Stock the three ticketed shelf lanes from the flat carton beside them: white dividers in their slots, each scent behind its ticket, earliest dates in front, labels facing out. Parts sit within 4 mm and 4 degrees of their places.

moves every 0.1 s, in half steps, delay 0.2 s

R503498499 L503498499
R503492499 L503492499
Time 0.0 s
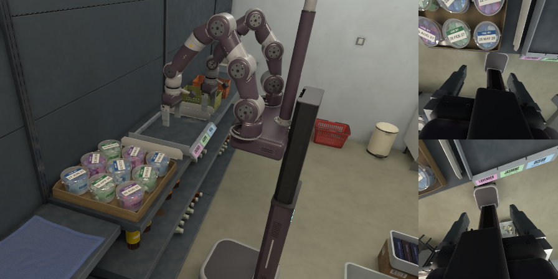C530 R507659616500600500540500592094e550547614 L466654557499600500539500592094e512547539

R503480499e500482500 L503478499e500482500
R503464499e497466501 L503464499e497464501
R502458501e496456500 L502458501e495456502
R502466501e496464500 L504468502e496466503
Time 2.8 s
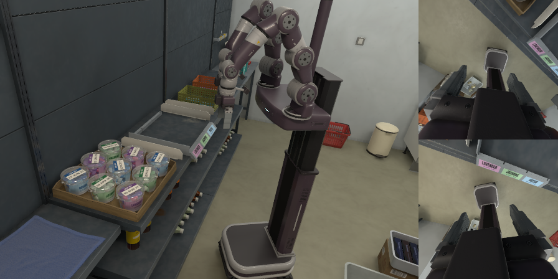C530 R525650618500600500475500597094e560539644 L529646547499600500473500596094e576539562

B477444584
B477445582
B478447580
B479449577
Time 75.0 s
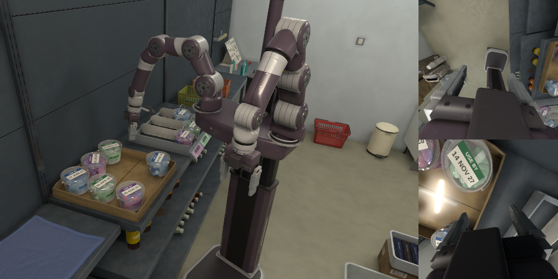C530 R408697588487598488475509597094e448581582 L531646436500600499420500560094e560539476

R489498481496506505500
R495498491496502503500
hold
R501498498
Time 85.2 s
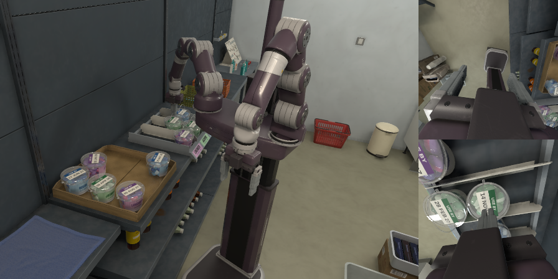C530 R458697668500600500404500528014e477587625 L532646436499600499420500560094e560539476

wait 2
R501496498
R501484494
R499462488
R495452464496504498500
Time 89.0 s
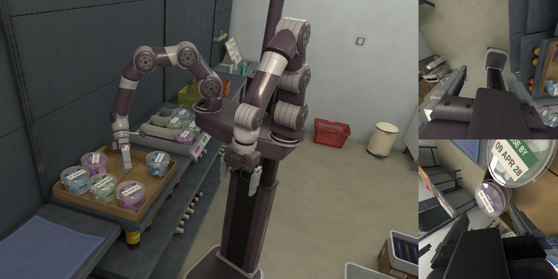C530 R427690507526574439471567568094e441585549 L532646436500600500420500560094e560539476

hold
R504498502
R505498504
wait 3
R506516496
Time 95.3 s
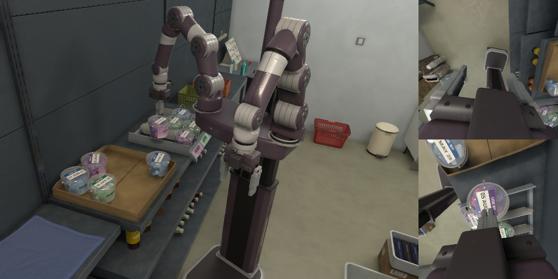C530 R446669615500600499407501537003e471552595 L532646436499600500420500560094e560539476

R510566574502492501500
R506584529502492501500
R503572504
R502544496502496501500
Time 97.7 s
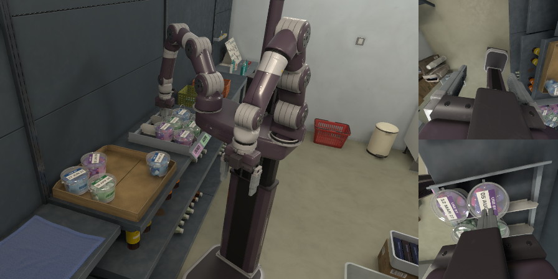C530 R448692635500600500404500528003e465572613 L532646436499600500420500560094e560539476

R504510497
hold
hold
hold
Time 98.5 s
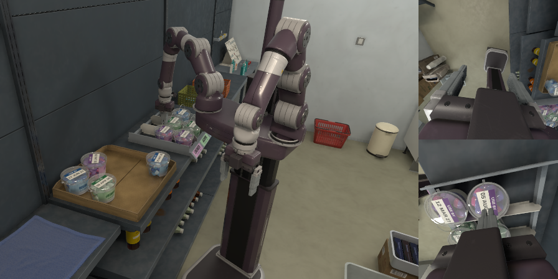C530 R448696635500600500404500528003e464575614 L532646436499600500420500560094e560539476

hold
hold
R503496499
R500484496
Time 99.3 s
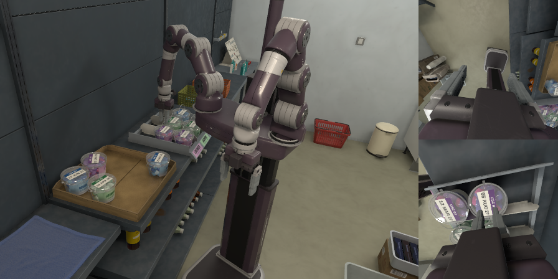C530 R446690633500600500404500528039e464570610 L532646436499600499420500560094e560539476

R419490407500500500537
R411502400
R411508400499498502500
R411512400
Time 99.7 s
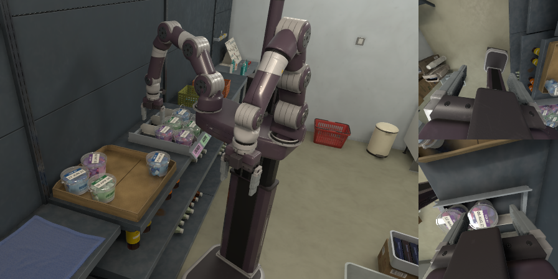C530 R430688615501600501404500528094e454568597 L532646436500600499420500560094e560539476

R413516401
R413518399
R413520399497498501500
R412520399492498498500
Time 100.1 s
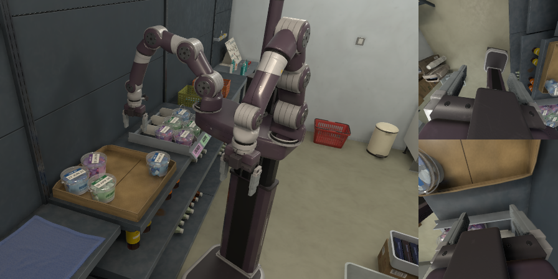C530 R411691594500600501404500528094e443573583 L532646436499600499420500560094e560539476

R413520395484500497500
R418518399476500495500
R429516409473500496500
R446512429475500497500
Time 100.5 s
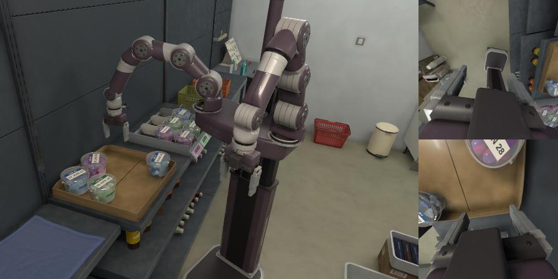C530 R393695573504600492404506527094e434584572 L531646436500600500420500560094e560539476

R464508451483500498500
R479504474489500499500
R491500487
hold
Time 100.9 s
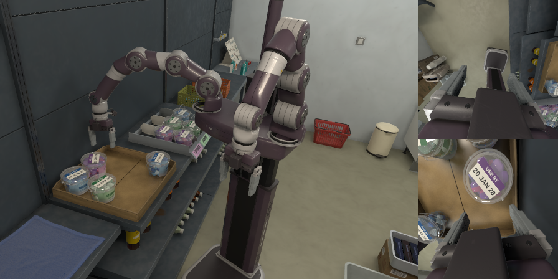C530 R384697562507598480404512525094e430593569 L532646436500600500420500560094e560539476

R501498498
hold
hold
hold
hold
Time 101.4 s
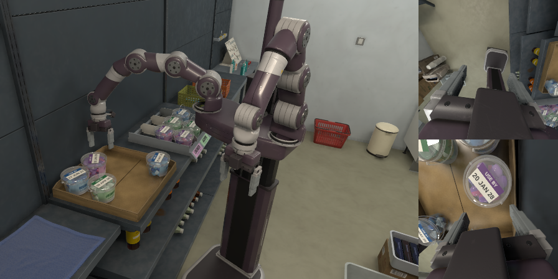C530 R383697561507598479404512525094e429594568 L532646436500600500420500560094e560539476

R503496499
hold
hold
R504496502
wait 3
R502510501
R499524502498498499500
R502538501
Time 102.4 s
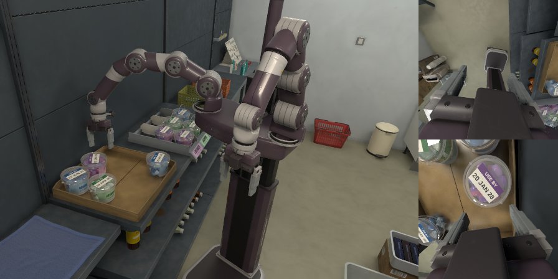C530 R383697561507598479404512525094e429594568 L532646436500600500420500560094e560539476

R503546499
R505550498
R505546498501500503500
R506526492
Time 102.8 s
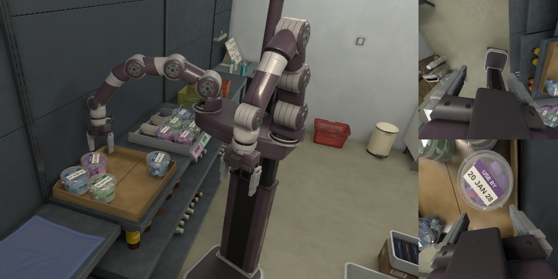C530 R383706561508597478404513524094e428603569 L531646436500600500420500560094e560539476

R509506487
R506488487
R504476493
R509464500
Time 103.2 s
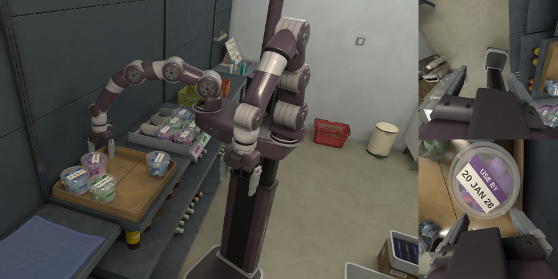C530 R384711559507597479404512524094e428605567 L532646436500600500420500560094e560539476

R516458503
R514468503
R504482500502496501500
R475492492511472505500
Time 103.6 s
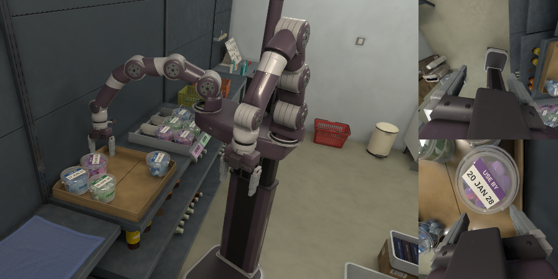C530 R386704559506597479404512524094e429597567 L531646436500600500420500560094e560539476

R445492480521446512500
R452496448525432517500
R478494422525434517500
R509478437514458512500
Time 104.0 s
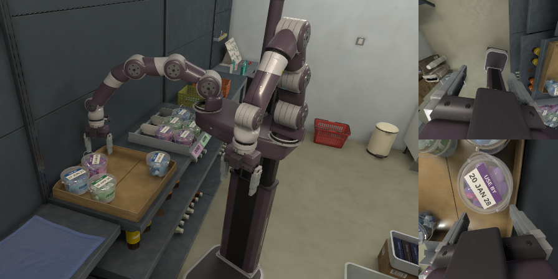C530 R378703556505599490400505500094e428600559 L532646436500600499420500560094e560539476

R529462472
R540458500
R540464509
R529476510
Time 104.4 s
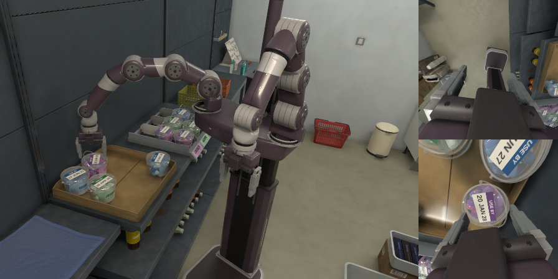C530 R380698545500600500403500475094e431591552 L532646436500600500420500560094e560539476

R512488504501500498466
R487498496
R470502489500500500460
R477502493500500500460
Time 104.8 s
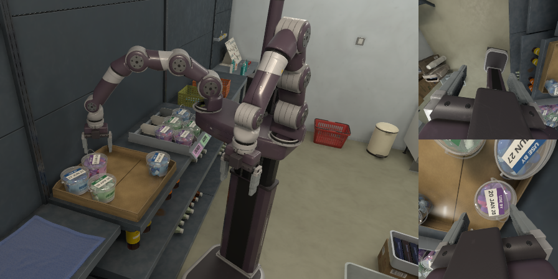C530 R384694547500600500403500475071e432588552 L532646436500600499420500560094e560539476

R492500498500500500460
R502498501500500500480
hold
hold
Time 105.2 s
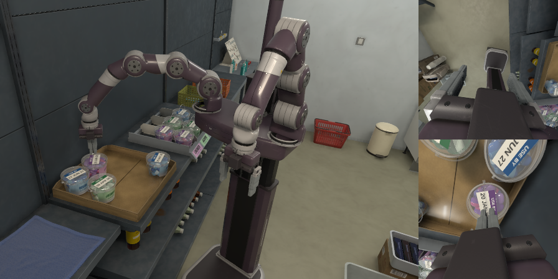C530 R380695545501600500403500475003e431591552 L531646436500600500420500560094e560539476

hold
R502474501
R502446501499502502500
R502410501499506502500
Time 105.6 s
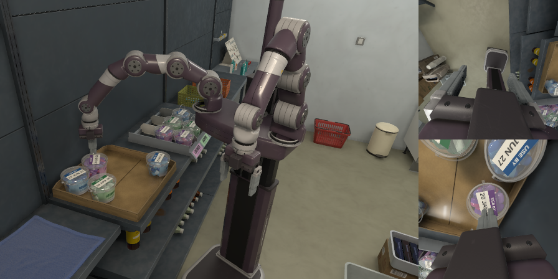C530 R380695545501600500403501475003e431590552 L532646436500600500420500560094e560539476

R507390508500510500500
R517396537500512500500
R532418571500514500500
R544452602501514498500
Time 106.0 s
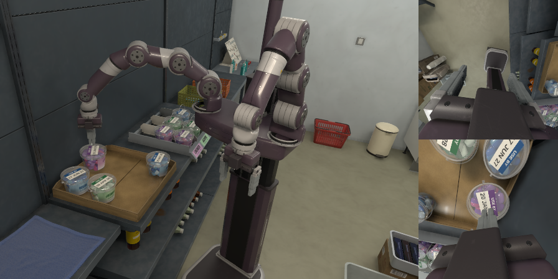C530 R380677547499600499402499480003e436575554 L532646436500600500420500560094e560539476

R548480620501516498500
R552496626501516498500
R554496627500516500500
R553494624502514501500
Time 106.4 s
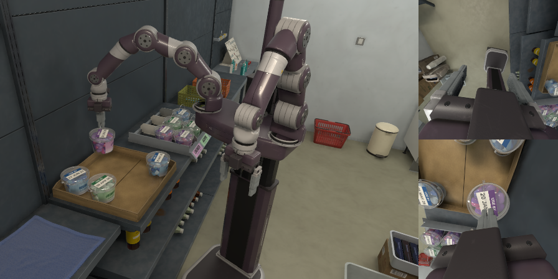C530 R389669568500600499400500491003e442566567 L532646436500600500420500560094e560539476

R553494624502514501500
R554496625501516498500
R554496627501516498500
R553496628500516500500
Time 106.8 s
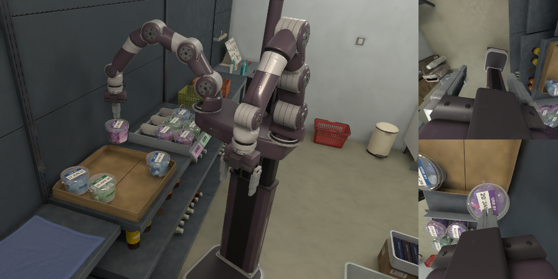C530 R399669594500600499400500501003e447563581 L532646436499600500420500560094e560539476

R552498626502514501500
R554498627502514501500
R553500624500516500500
R549516618500516500500
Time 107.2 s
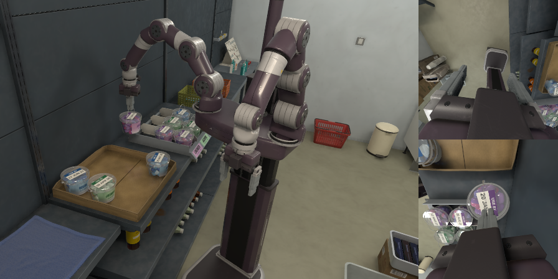C530 R410669620500600499401500512003e453565596 L531646436499600500420500560094e560539476

R544540602503516499500
R527568562503514499500
R511584523502512501500
R504570500502508501500
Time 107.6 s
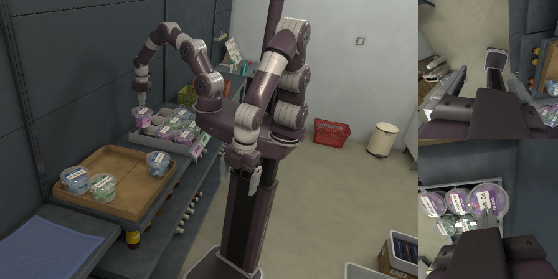C530 R419675643500600500403500524003e455574608 L532646436499600500420500560094e560539476

R502542496502506501500
R502518496
R504508497
hold
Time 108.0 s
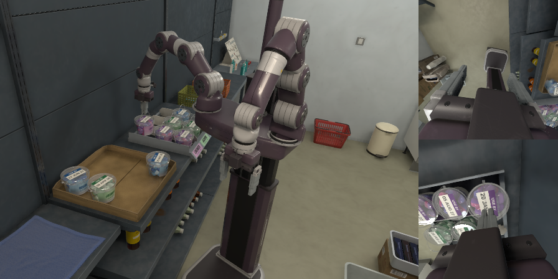C530 R419689644500600500404500529003e453581611 L531646436500600500420500560094e560539476

hold
R502496501
hold
R503496499
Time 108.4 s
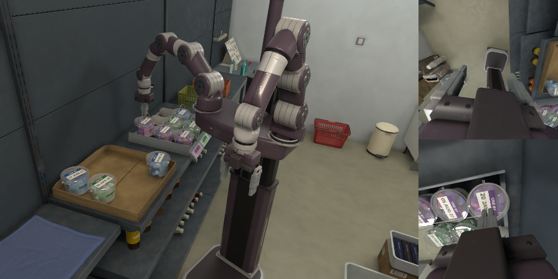C530 R419690644500600500404500529003e453582611 L532646436499600499420500560094e560539476

hold
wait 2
R503506499
R504516497
R504522497
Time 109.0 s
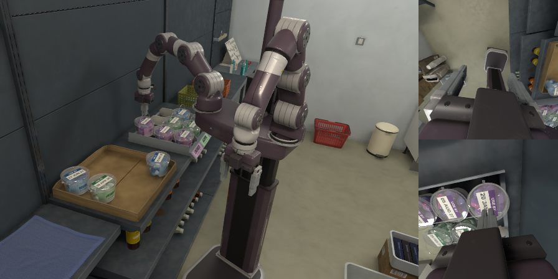C530 R419690644500600500404500529003e453582611 L532646436499600500420500560094e560539476

R502522496
R501516498
R503508499
R503500499
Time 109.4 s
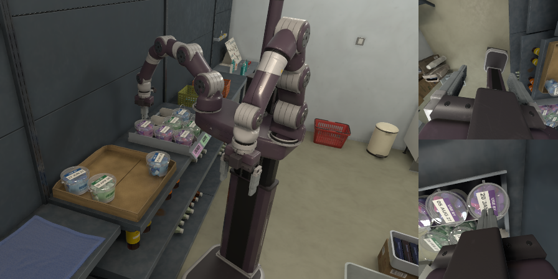C530 R419696644500600500404500529003e452586612 L532646436500600499420500560094e560539476

hold
hold
hold
R502500501500500500519
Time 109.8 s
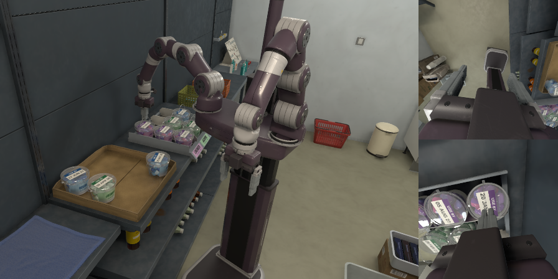C530 R419696644500600500404500529003e452586612 L532646436499600500420500560094e560539476

R502498501
R503498499
hold
hold
R503496499
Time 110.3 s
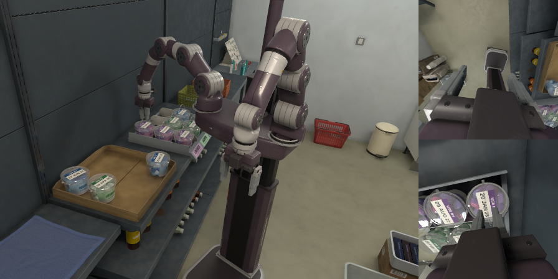C530 R419696644500600500404500529022e452587612 L532646436499600500420500560094e560539476

R503492499
R501474494
R500456482
R500454446497504501500e495446473 Le500500500
R498464410496508500540
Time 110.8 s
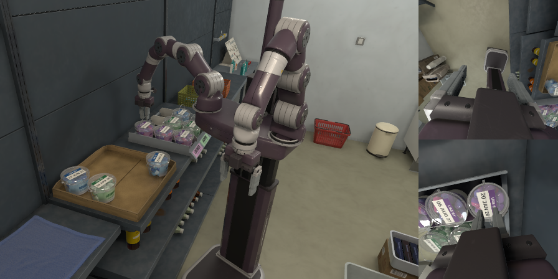C530 R419693643500600500404500529022e453582610 L532646436500600499420500560094e560539476

R495480384494510499540
R493492369491512500540
R493502365491512500534
R494506363491512500500
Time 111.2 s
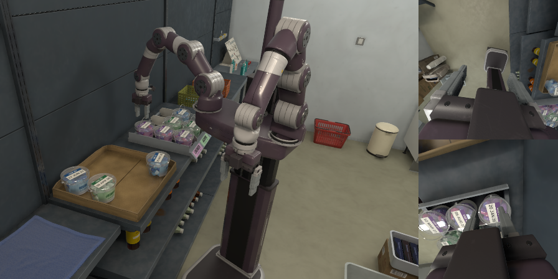C530 R418687624500600497406501534070e450572600 L532646436500600499420500560094e560539476

R493508365491512500500
R494510363491514500500
R495512366491512500500
R495512366491512500500
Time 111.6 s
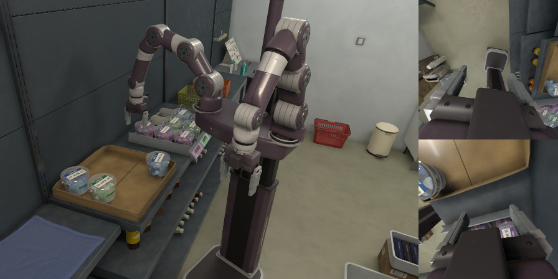C530 R416689595499600492410502543094e445570585 L532646436500600499420500560094e560539476

R495512366491512500500
R494512368491512500500
R495514366490514497500
R492514367489514499500
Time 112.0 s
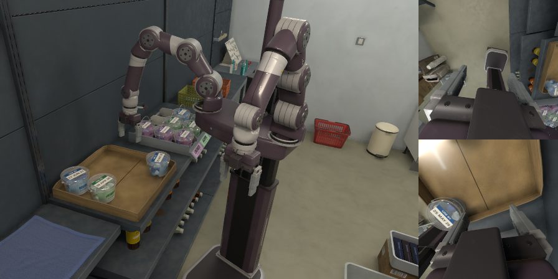C530 R414691567498599487414505550094e442571568 L531646436500600499420500560094e560539476

R492512367491512500500
R494512368491512500500
R493512378491510500500
R495510397492508498500
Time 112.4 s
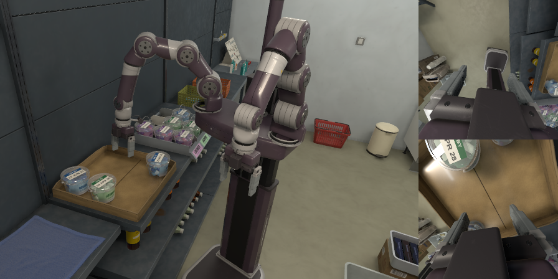C530 R412695539498598482419509558094e440575551 L531646436500600499420500560094e560539476

R496506427494506499500
R496502454496506500500
R498500477
R501500489
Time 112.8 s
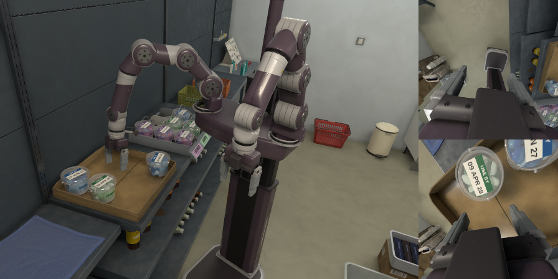C530 R411697520498598479422512562094e441578541 L532646436500600500420500560094e560539476

R502498496
hold
hold
R503498499
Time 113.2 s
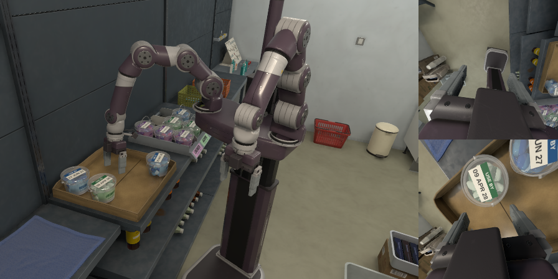C530 R411697518497598478423512563094e441578540 L532646436500600500420500560094e560539476

hold
R502498501
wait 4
R504500502
hold
hold
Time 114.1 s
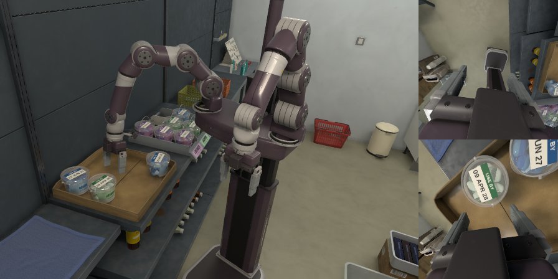C530 R410697517497598478423512563094e441579540 L532646436500600500420500560094e560539476

hold
R506512496
R508528493
R505546494
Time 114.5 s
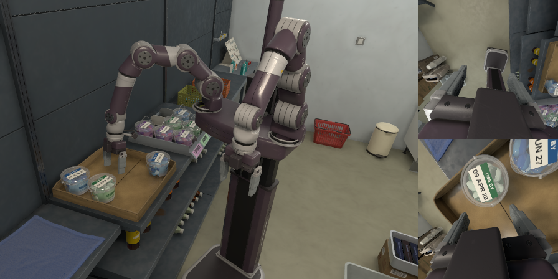C530 R411698517497597478423512563094e441580539 L532646436499600500420500560094e560539476

R503556495
R504560497
R504554497
R504534493
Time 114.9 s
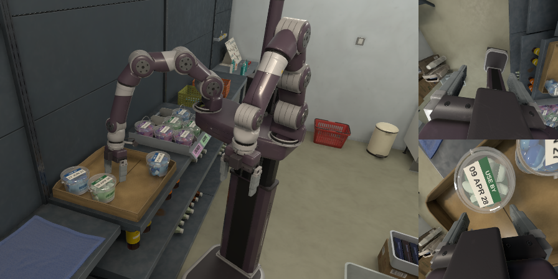C530 R411710516498598478423512563094e438590538 L532646436499600500420500560094e560539476

R502508487
R499480488
R496460494
R499452497
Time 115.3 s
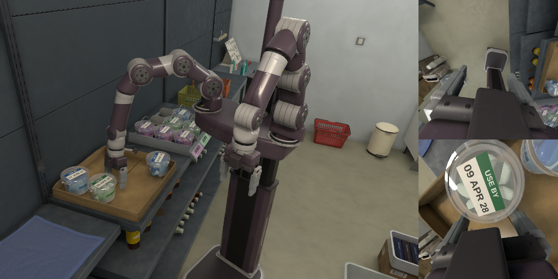C530 R411713514498598478423512563094e438593536 L532646436500600500420500560094e560539476

R506452496
R510460494
R507470495500496500500
R485486499509488500500
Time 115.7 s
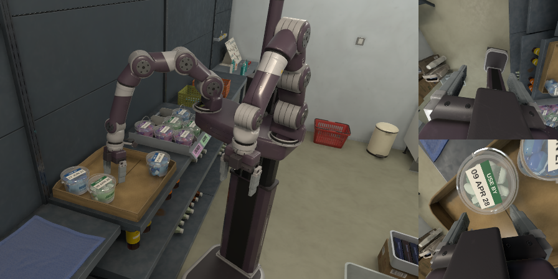C530 R411704513497597478423512563094e440585536 L532646436500600500420500560094e560539476

R459498498522478500500
R445506475530474499500
R446504451530476499500
R475486452520486501500
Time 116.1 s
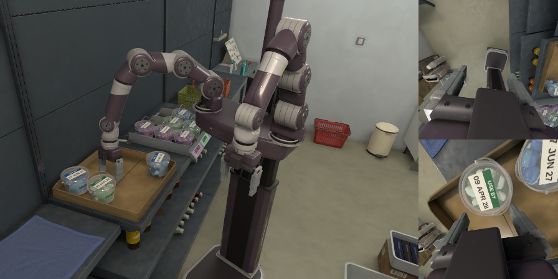C530 R404703511500600491416505553094e438586531 L532646436499600500420500560094e560539476

R506466465
R528458476
R536464482
R526476488
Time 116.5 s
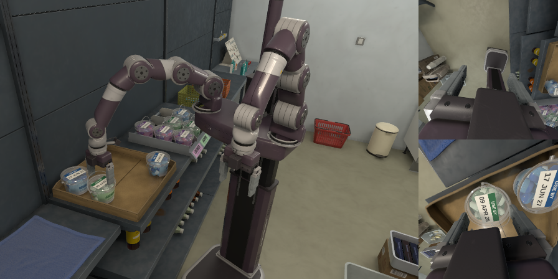C530 R403698502500600500412500548094e441586524 L532646436500600500420500560094e560539476

R512488495500498500466
R488498507
R471504519501500498460
R476504517500500500460
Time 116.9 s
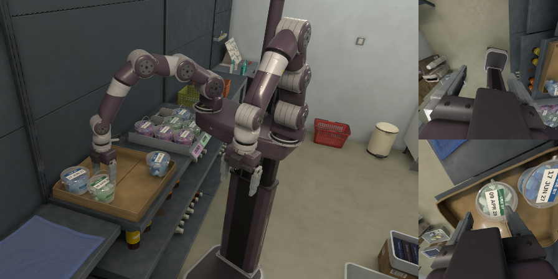C530 R405695501499600500412500548060e442583523 L532646436499600500420500560094e560539476

R492500507500500500466
hold
hold
R502496501
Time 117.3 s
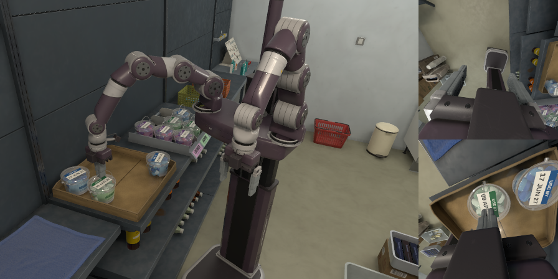C530 R401696503500600500412500548003e440585525 L532646436500600500420500560094e560539476

R502496501
hold
hold
hold
hold
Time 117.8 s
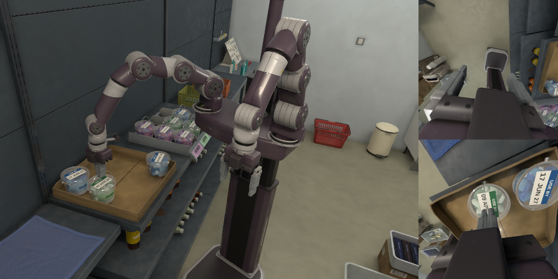C530 R401696503500600500412500548003e440585525 L532646436500600500420500560094e560539476

R502494501
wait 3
R503476499
R503454499
R502428501
R504412502
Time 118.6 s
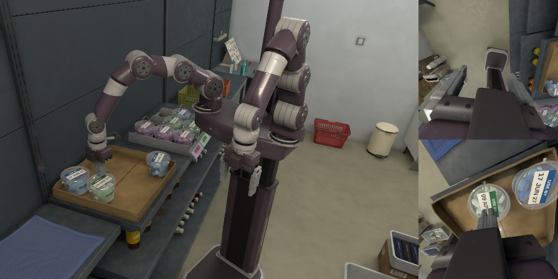C530 R401692503500600500412500548003e441582525 L531646436500600500420500560094e560539476

R502408501
R504416500
R503436499
R502458501
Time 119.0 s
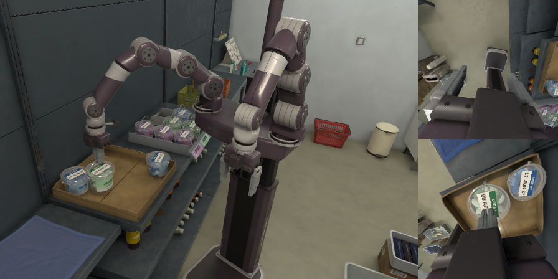C530 R401674503500600500412500548003e446570528 L532646436500600500420500560094e560539476

R502478501
hold
hold
hold
